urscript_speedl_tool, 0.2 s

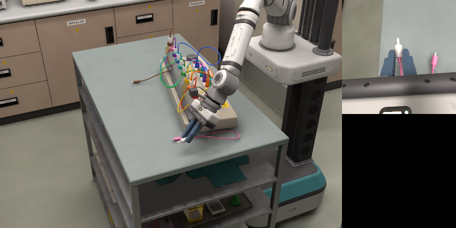R 33 853 1151, -58 76 -29, -45 0 89, 14. Base. Camera 924, -1 55 84, 100 3 0

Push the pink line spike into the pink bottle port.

speedl(in_tool([0.223, 0.083, -0.058, 0.02, 0.00, -0.03]), a=5)
rq_move(255)
set_base([0.000, 0.000, 0.00])
